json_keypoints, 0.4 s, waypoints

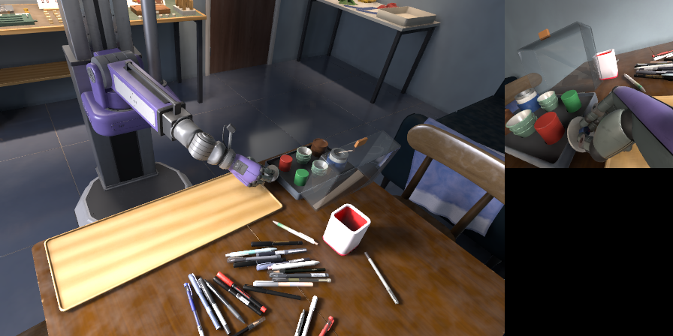R 649 290 37, -4 84 -55, 100 7 4, 7, tips 15 36 122, 23 57 122, 6 59 123, -9 30 74, -17 31 65. Base. Camera 1216 -217 682, -61 47 -64, 54 84 10
{"arm": {"points": [653.6, 189.4, 102.4, 635.3, 288.7, 36.3, 662.7, 290.8, 37.5], "thumb": [15.4, 35.6, 121.6], "index": [23.3, 56.9, 121.7], "middle": [6.4, 59.2, 123.0], "ring": [-8.7, 30.2, 74.3], "little": [-16.8, 31.1, 65.1]}, "base": [0.0, 0.0, 0.000]}

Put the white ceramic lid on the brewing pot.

{"arm": {"points": [654.7, 193.6, 137.6, 639.4, 286.8, 62.9, 659.3, 288.7, 63.8], "thumb": [15.4, 45.6, 118.6], "index": [22.9, 53.2, 121.0], "middle": [6.0, 52.3, 120.0], "ring": [-8.6, 28.6, 68.0], "little": [-15.5, 30.1, 59.4]}, "base": [-0.1, 0.1, 0.000]}
